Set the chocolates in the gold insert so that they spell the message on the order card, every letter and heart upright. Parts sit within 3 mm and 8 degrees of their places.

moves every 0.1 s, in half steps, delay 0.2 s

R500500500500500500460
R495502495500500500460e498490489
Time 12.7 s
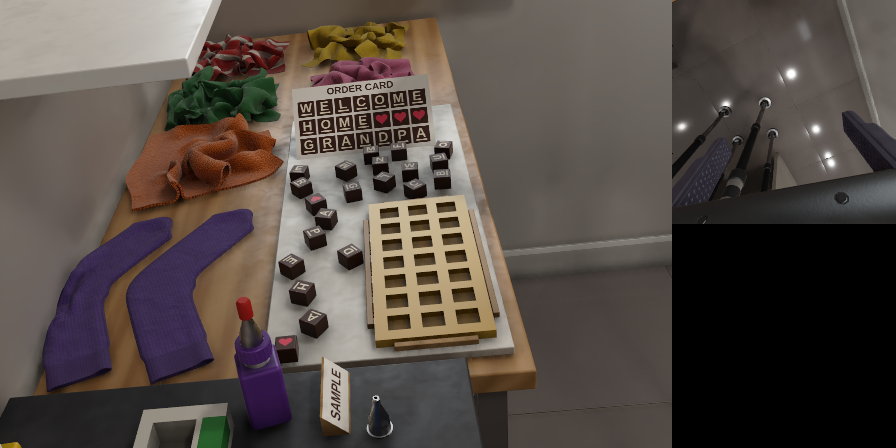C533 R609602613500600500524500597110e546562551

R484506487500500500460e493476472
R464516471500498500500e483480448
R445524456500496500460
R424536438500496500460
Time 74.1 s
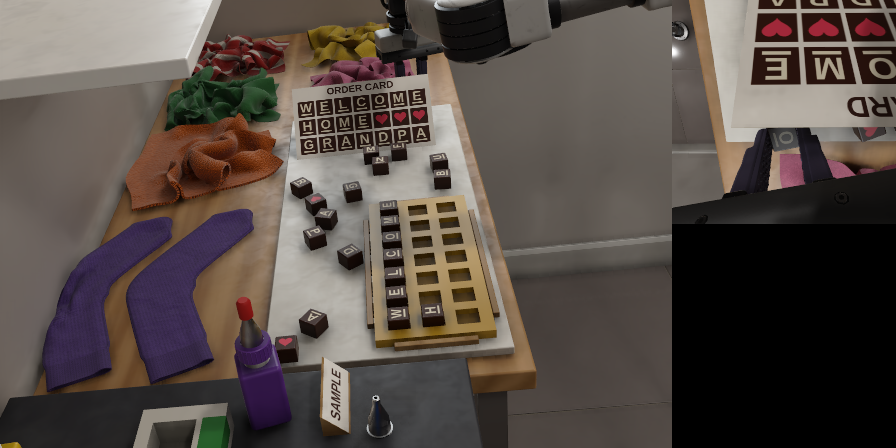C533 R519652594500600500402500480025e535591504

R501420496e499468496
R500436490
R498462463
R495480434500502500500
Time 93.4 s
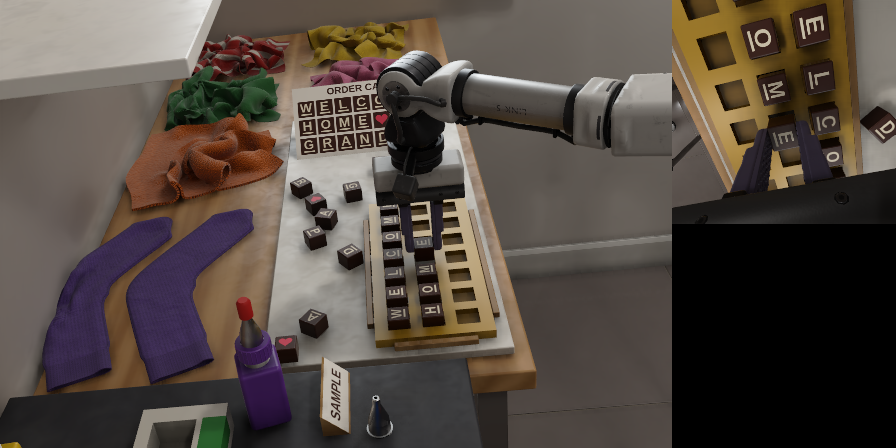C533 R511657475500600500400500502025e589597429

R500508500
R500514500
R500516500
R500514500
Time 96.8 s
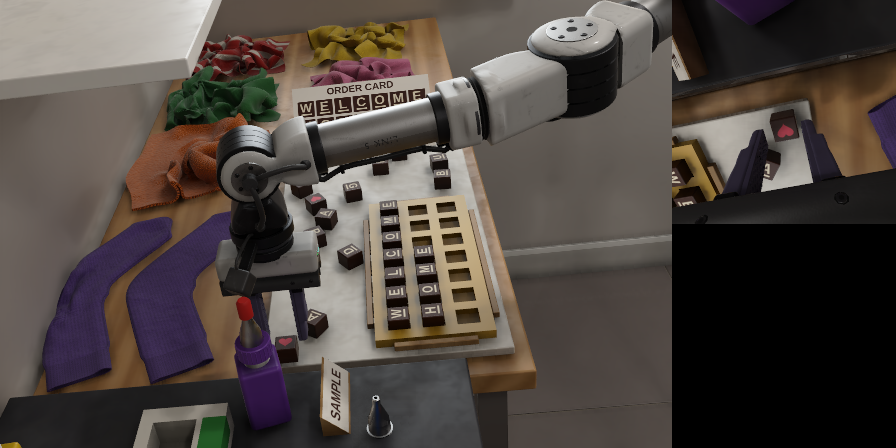C533 R465657438500600500400500501034e553592455

R500520502500500500489
R502510500
hold
hold
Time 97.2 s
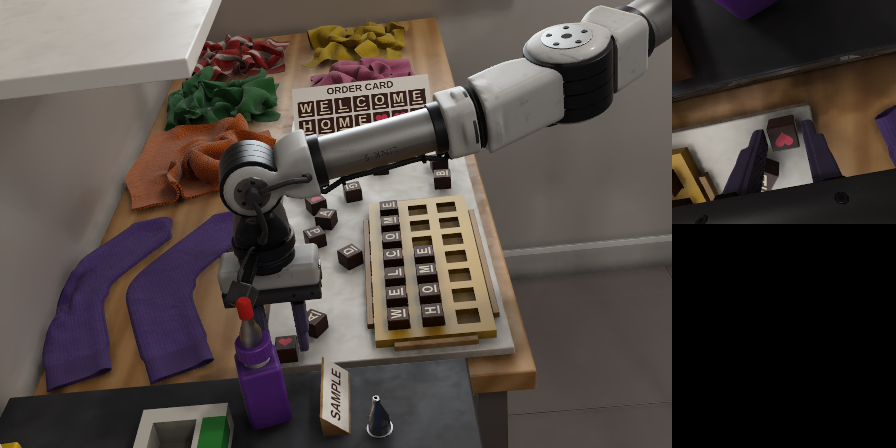C533 R465662438500600500400500501034e553594456

hold
hold
hold
R498492500
R500484500500498500500
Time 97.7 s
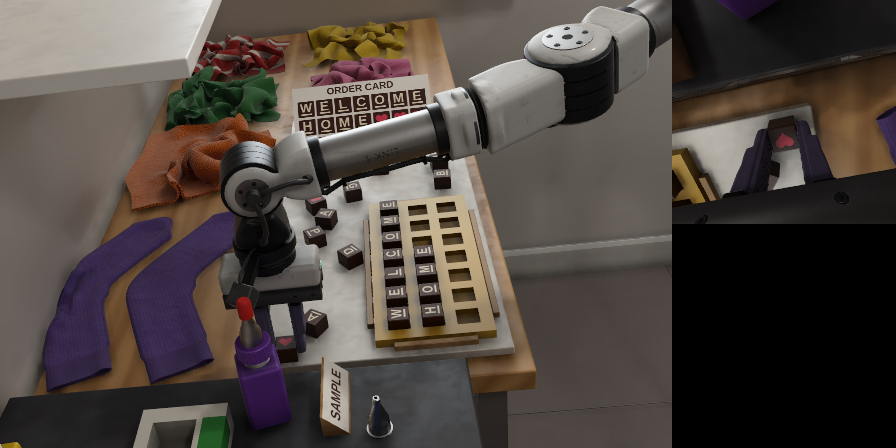C533 R465662438500600500400500501025e553594456

R505470507500494500500
R516462515500486500500
R533460534500468500500
R553470556500448500500
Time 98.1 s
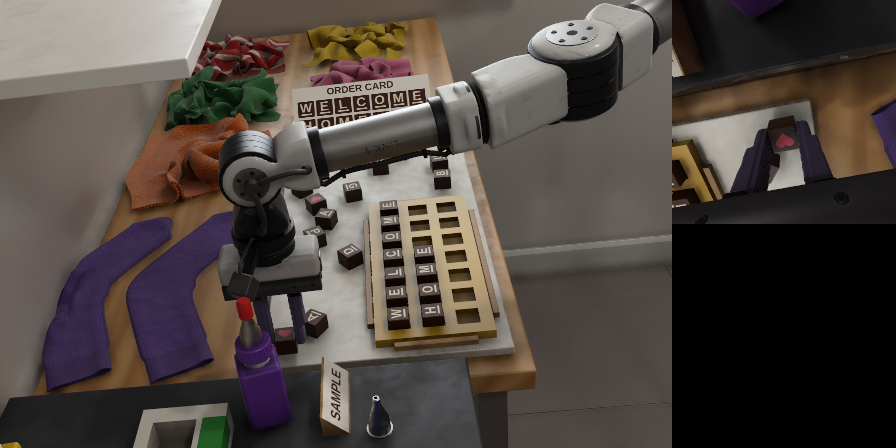C533 R466656439500600500400500496025e555591453

R573484580500428500500e579512431
R585494592502416500500
R592500599502410500500
R594502600502408500500
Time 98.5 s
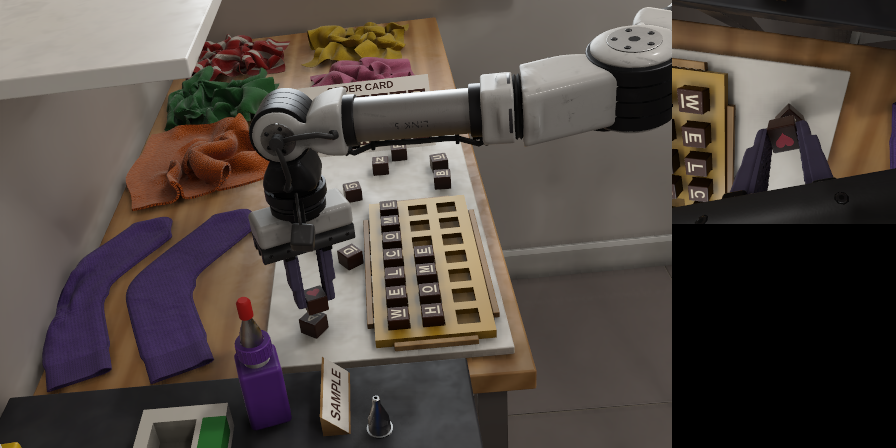C533 R481652455500600499415499447025e569592440

R594502602502408500500
R590500599502410500500
R587502592502416498500
R579504583502424498500e526530492
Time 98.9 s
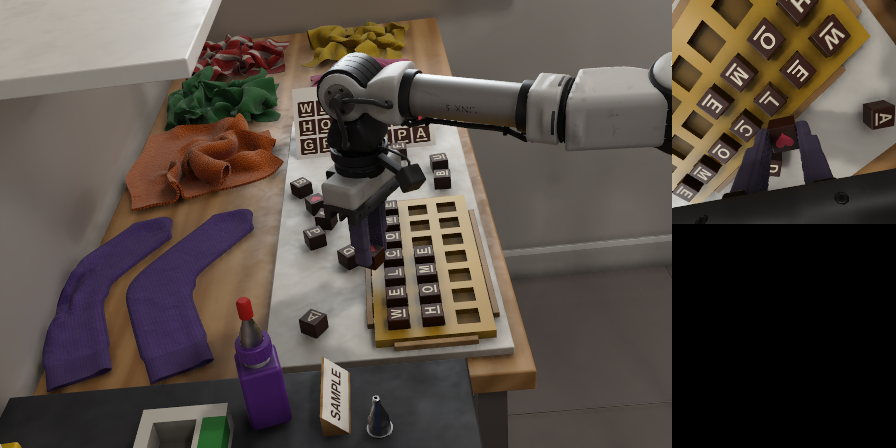C533 R500652474499600499462499407025e580596433

R558514563502442498500e516532499
R536522541502462500500e512532502
R517526519500482498500e506522503
R507522507e502512502
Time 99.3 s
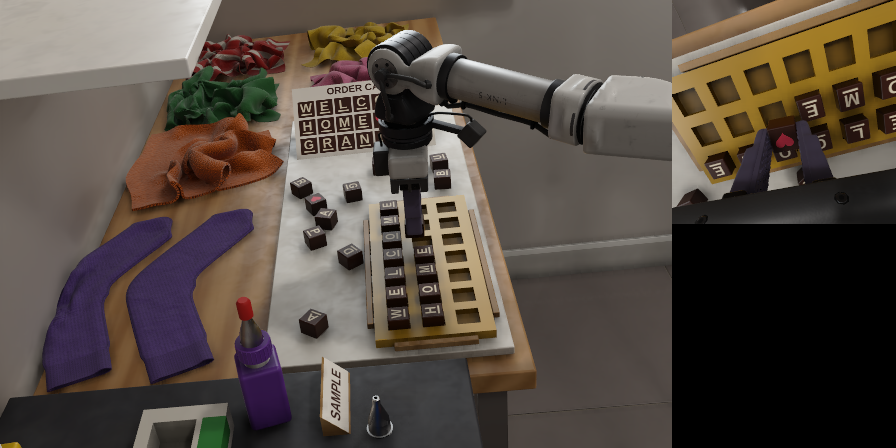C533 R510654484500600500496500400025e584602432

hold
R500504500
hold
hold
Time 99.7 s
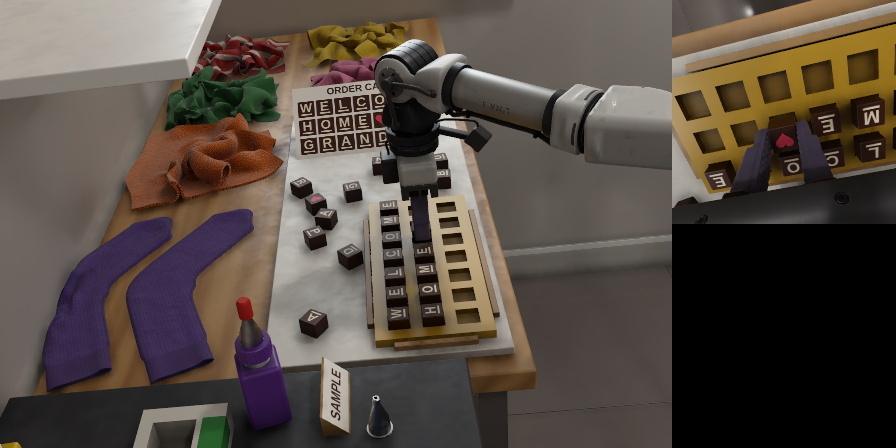C533 R511657485501600500498500400025e585604432

R500506500
R500514500500502500500
R500518500
R500516500
R500510500
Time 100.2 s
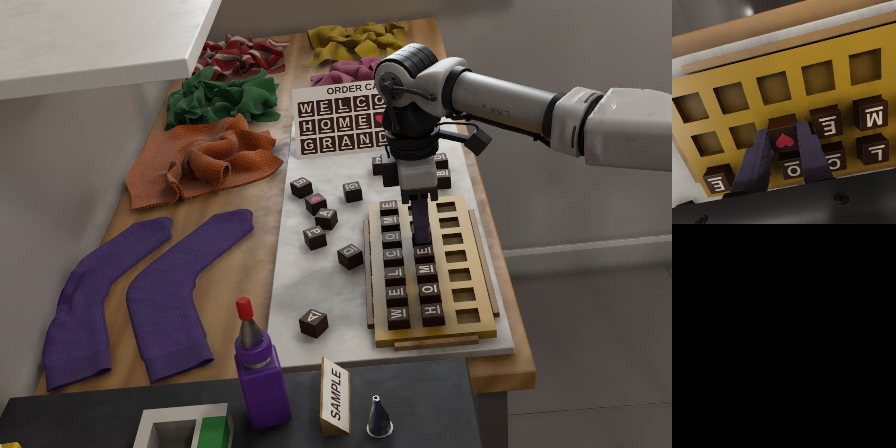C533 R511659485501600500497500400025e585604433

R500506498500500500506
hold
hold
R500502500
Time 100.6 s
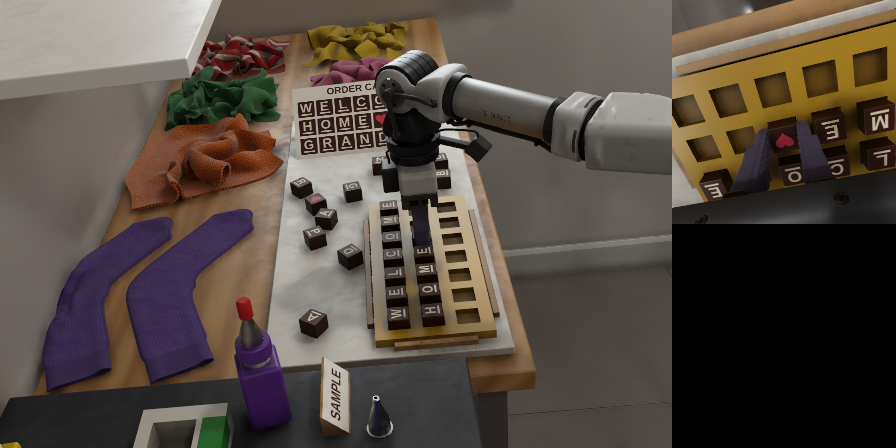C533 R511660485500600500497500400025e585605433

hold
hold
R500498500
R500492500
R498484502
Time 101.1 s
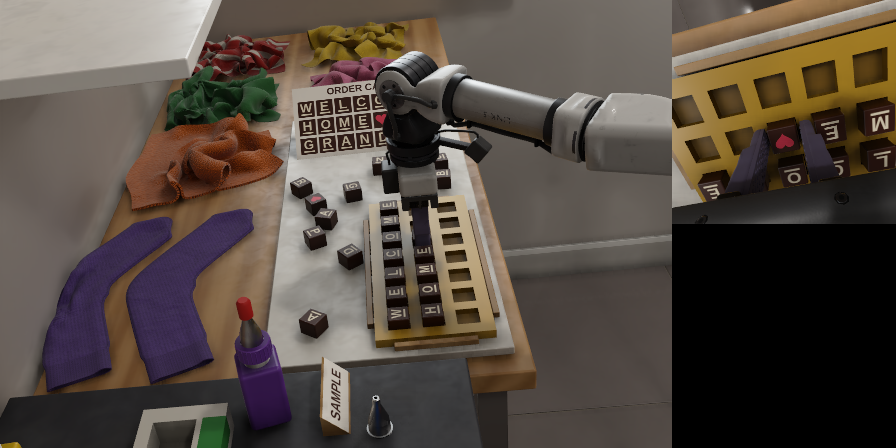C533 R511661485501600500497500400031e585605433

R490474508500508500500
R478468519500518500503
R457472539500536500500
R437484556500552500500
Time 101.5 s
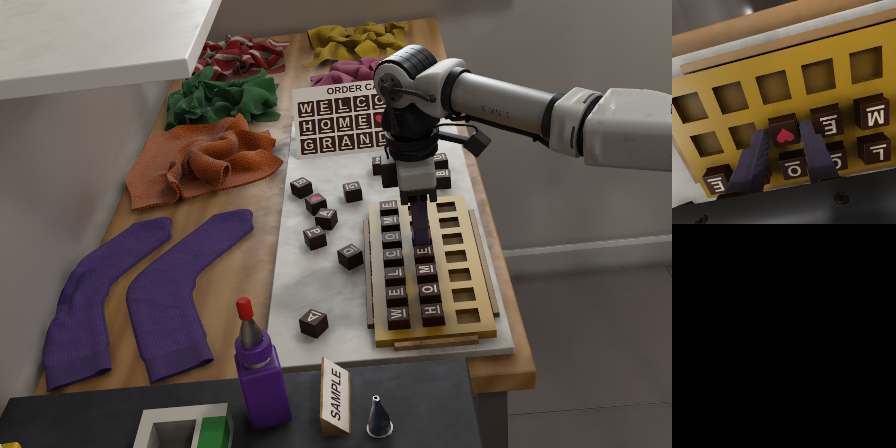C533 R510657486501600500494500400031e582602433

R421494571500564500500
R414500576500570500500
R411500580500572502500
R411502578502572502500
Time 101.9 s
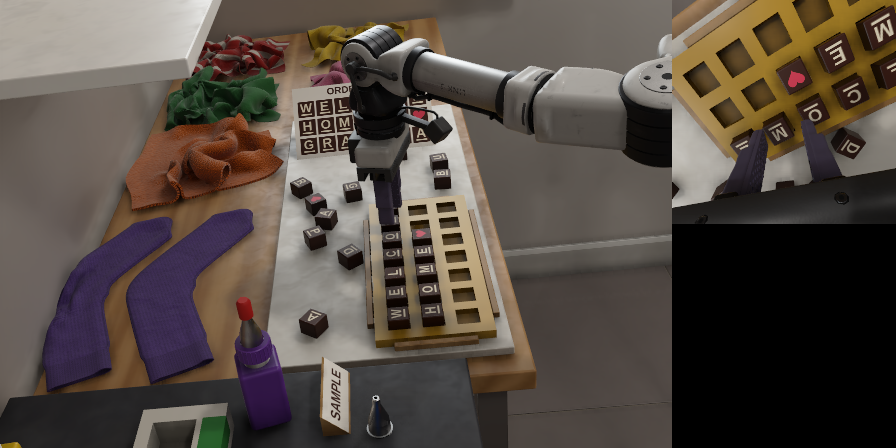C533 R497654498501600500458500409034e566598444

R416504575500570500500e426496585
R425508566500562500500e437496580
R445514549500546502500e457500561
R464514530500530502500
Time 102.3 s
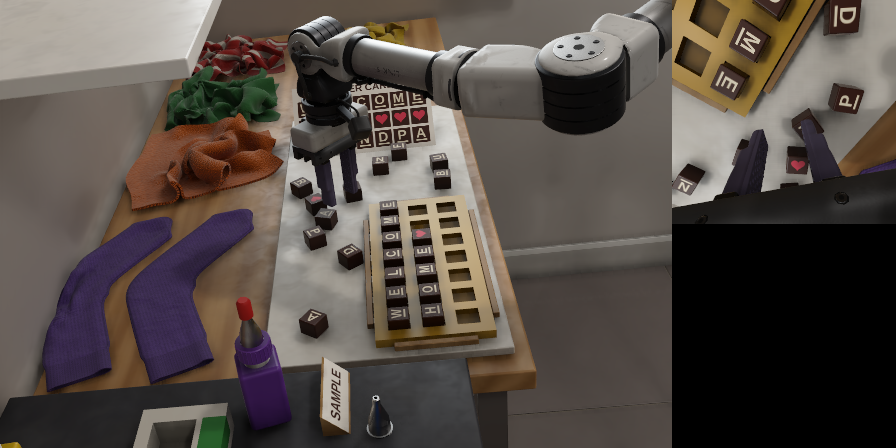C533 R480654514501600500420501440034e550596461

R483512513
hold
hold
hold
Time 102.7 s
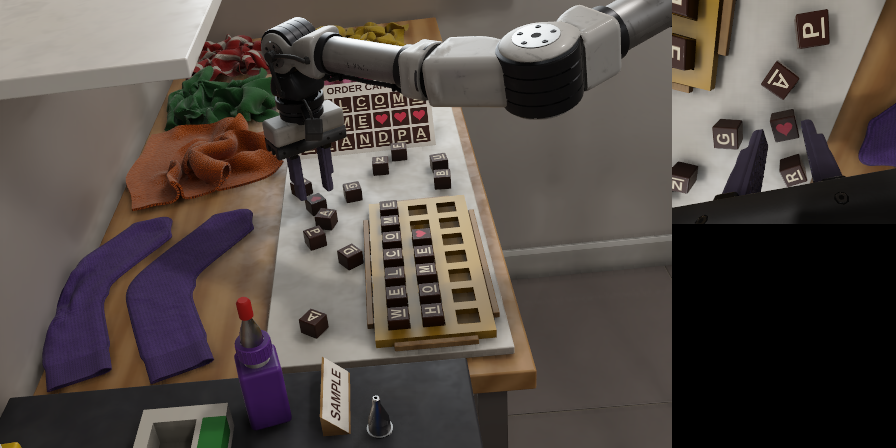C533 R474657520500600500411500455034e547596466

R500512500
R500524500
R500526500
R500518500500502500488
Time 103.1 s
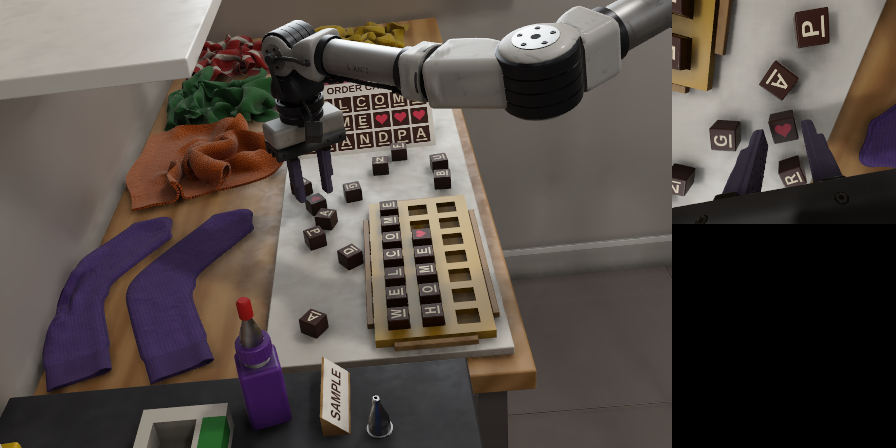C533 R474659520500600500411500455034e547597466

hold
R500504500
hold
R500500500
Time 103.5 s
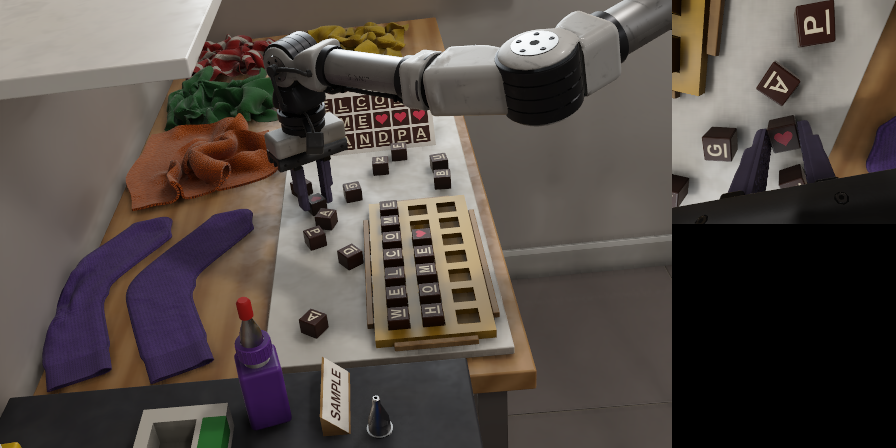C533 R474661520500600500410500456025e547598466

R500494500
R502484498500502500500
R512470492500516500500
R523458486500534500500
R537460476502558500500
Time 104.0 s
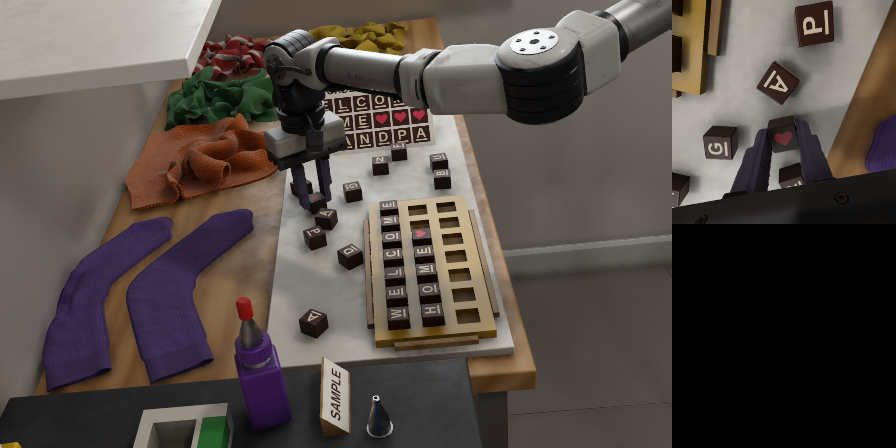C533 R474660520500600500410500457025e548597465

R550470470502578498500
R559484464500592498500
R563492462500598498500
R564500460500600500500e548500445
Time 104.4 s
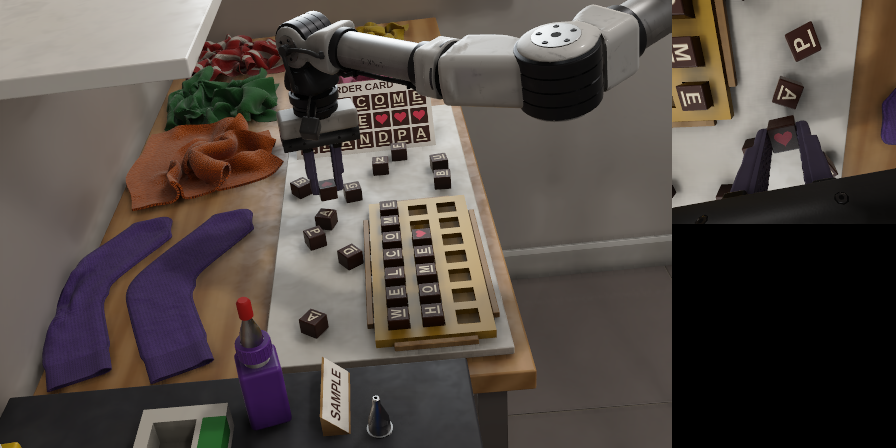C533 R482652514500600500400500499025e554593455

R564500460500598500500e550498448
R563500462500598498500e551496450
R561500462500600498500e553494452
R561500462500598498500e555494455
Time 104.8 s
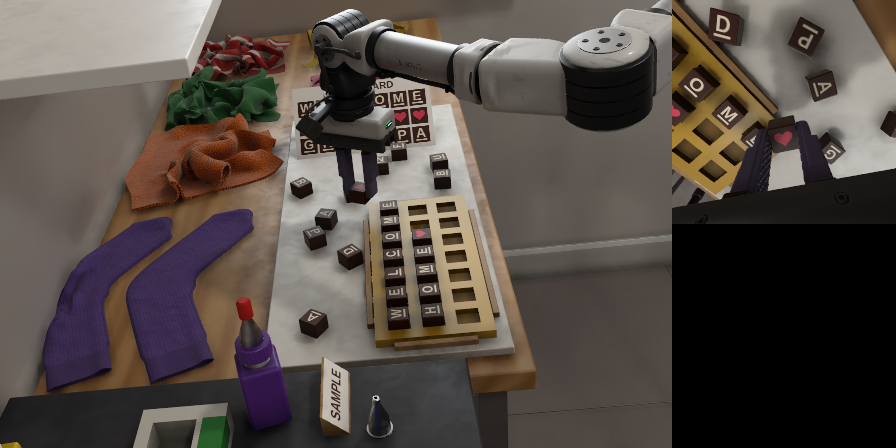C533 R495652506499600500422499563025e564592444

R559502464500594500500e554492459
R552512469498580500500e546498467
R541522477498564498500
R525526486500540498500
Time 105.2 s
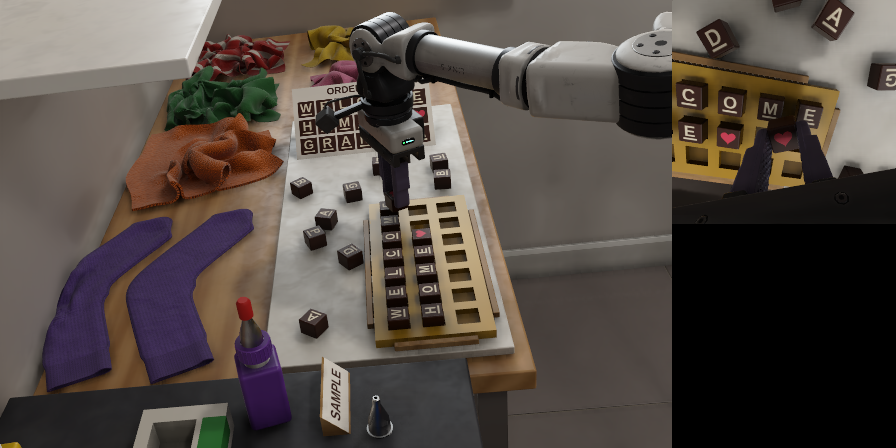C533 R507652499499600500477499597025e575591436

R509520493500518500500
R503512496500506500500
hold
R500500500
